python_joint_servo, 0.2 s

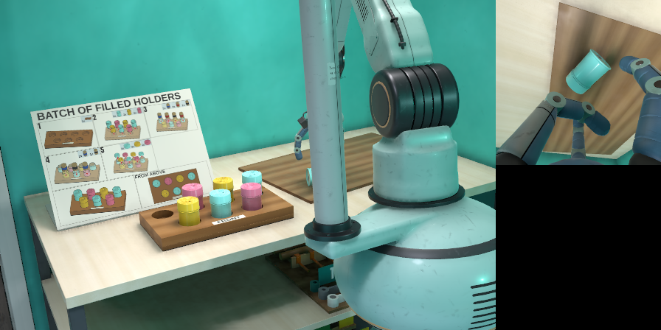R joints 15 32 111 3 28 -8, 454 -122 99, 5 -2 -100, 99 -15 6, 89, tips 0 27 97, 57 33 147, -56 33 146. Torso joints 302. Base. Camera -820 696 602, 86 -40 -33, -44 -90 -5
arm.servo_j([0.253, 0.554, 1.936, 0.045, 0.494, -0.141])
arm.gripper.move(0.089)
arm.move_thumb(0.000, 0.027, 0.097)
arm.move_index(0.057, 0.033, 0.147)
arm.move_middle(-0.056, 0.033, 0.146)
torso.move(0.302)
base.move(0.000, 0.000, 0.000)

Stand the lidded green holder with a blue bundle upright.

arm.servo_j([0.272, 0.542, 1.970, 0.111, 0.434, -0.349])
arm.move_thumb(0.000, 0.027, 0.098)
arm.move_middle(-0.057, 0.033, 0.147)
